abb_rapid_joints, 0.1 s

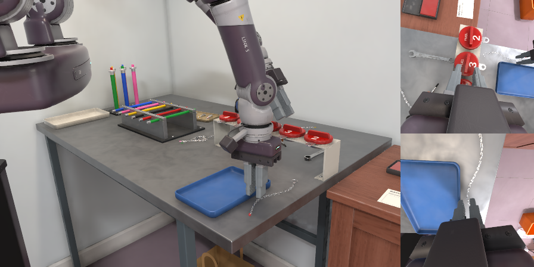R joints -8 66 19 76 -1 19 -34, 484 -131 32, -1 -1 -100, 68 -74 0, 14. L joints -2 66 17 55 57 36 -105, 635 57 143, 27 -51 -82, -88 -48 1, 28. Torso joints 856. Base. Camera 248 -763 393, 17 93 -32, 98 -20 -6
T_ROB_R: MoveAbsJ [-8.0,66.4,18.6,76.1,-0.9,19.4,-33.7], vmax, fine, tool0;
T_ROB_R: g_MoveTo 13.9;
T_ROB_L: MoveAbsJ [-2.0,66.0,17.4,55.3,57.3,36.4,-105.2], vmax, fine, tool0;
T_ROB_L: g_MoveTo 28.0;
Set_torso [855.7];
Set_base [0.0,0.0,0.0];

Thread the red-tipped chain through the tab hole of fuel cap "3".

T_ROB_R: MoveAbsJ [-7.9,67.2,18.7,75.5,-0.8,18.9,-34.9], vmax, fine, tool0;
T_ROB_L: MoveAbsJ [-2.2,67.0,17.2,54.5,57.4,36.3,-105.0], vmax, fine, tool0;
Set_base [0.1,-0.1,0.0];
